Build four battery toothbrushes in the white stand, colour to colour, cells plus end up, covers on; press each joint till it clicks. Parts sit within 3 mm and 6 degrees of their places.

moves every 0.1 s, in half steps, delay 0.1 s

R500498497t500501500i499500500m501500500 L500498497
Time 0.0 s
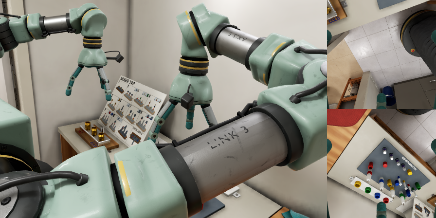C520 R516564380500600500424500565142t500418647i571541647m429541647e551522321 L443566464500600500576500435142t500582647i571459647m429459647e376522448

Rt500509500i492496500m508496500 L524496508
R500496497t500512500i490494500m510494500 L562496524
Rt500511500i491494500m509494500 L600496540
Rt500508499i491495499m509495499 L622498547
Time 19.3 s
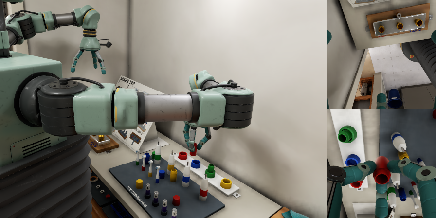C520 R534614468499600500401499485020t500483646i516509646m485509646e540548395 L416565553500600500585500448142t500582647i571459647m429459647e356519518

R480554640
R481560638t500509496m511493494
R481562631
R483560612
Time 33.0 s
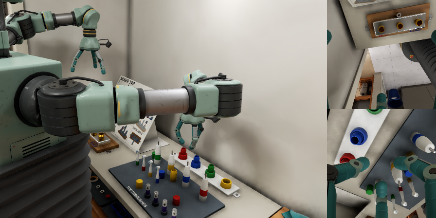C520 R528610467501600501418501443041t500472647i525514647m476514646e539544397 L416565553500600500585500448142t500582647i571459647m429459647e356519518

R435554424500538503500
R452590444500536503500
R470600467499528502500
R483590482499522502500
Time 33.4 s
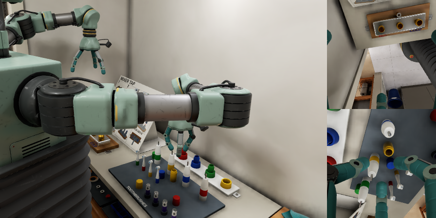C520 R519619457501600501409501458041t500472647i525514647m475514647e541552390 L416565553500600500585500448142t500582647i571459647m429459647e356519518

R492560491
hold
hold
hold
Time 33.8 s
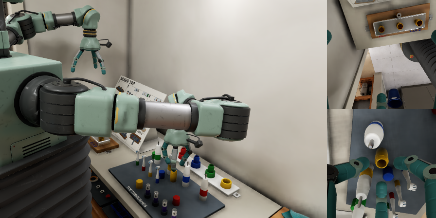C520 R518629456500600500406500465041t500472647i525514647m475514647e541556390 L416565553500600500585500448142t500582647i571459647m429459647e356519518

hold
R498498499
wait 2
R498528499t500506500i492496500m507496500
R498554499i491495500m509495500
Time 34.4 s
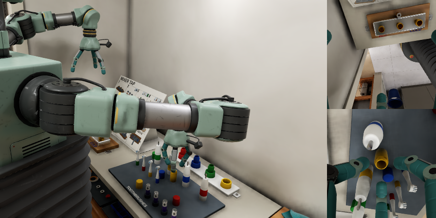C520 R518629456500600500406500465041t500472647i525514647m475514647e541557390 L416565553500600500585500448142t500582647i571459647m429459647e356519518

R498558499t500506500i495497500m504497500
R498542499t500506500i495497500m505497500
Rt500504498i496498498m503498498
Rt500507497i491495496m509495496
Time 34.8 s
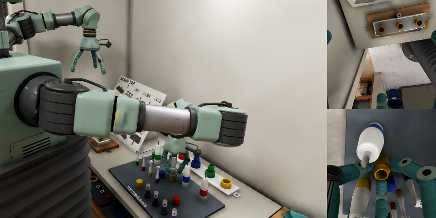C520 R518637456500600500407500464025t500480647i517510647m482510647e540561391 L416565553500600500585500448142t500582647i571459647m429459647e356519518

Rt500503499i497498499m503499499
Rt500506498i493496497m507496497
Rt500510497i488493495m511494495
R498494499t500511496i486492493m513492494
